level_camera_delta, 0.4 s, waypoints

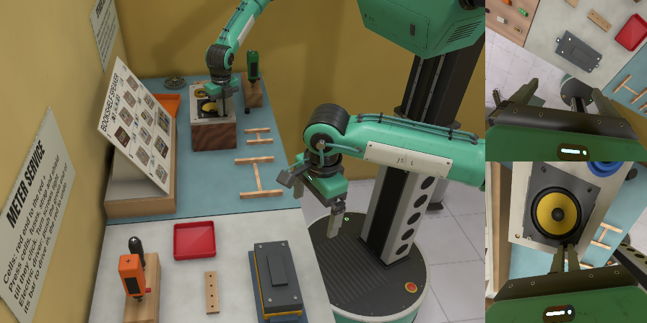R -80 811 1220, 0 100 0, 80 0 60, 8. L 141 630 575, 0 100 0, -46 0 89, 110. Base. Camera 963, -1 65 76, 100 1 0

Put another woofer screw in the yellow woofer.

R500500500500501500513 L500500500 B500499500
